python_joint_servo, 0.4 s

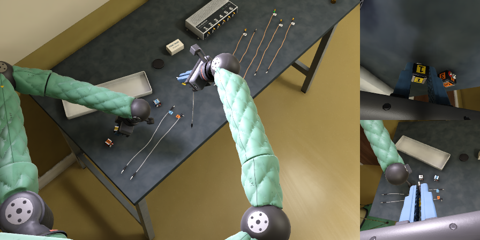R joints 112 -3 -103 70 -25 59 -64, 719 412 384, -36 61 -71, 86 50 0, 5. L joints 89 82 -108 123 79 -104 2, 489 550 30, -37 33 -87, -66 -76 0, 24. Torso joints 675. Camera 278 -306 1581, 25 42 -87, 85 -53 -2
right.servo_j([1.956, -0.055, -1.803, 1.216, -0.435, 1.037, -1.122])
right.gripper.move(0.005)
left.servo_j([1.557, 1.429, -1.890, 2.148, 1.387, -1.815, 0.034])
left.gripper.move(0.024)
torso.move(0.675)

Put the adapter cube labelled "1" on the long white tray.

right.servo_j([1.955, -0.059, -1.803, 1.215, -0.436, 1.035, -1.121])
right.gripper.move(0.000)
left.servo_j([1.595, 1.431, -1.816, 2.108, 1.549, -1.895, 0.201])
left.gripper.move(0.000)
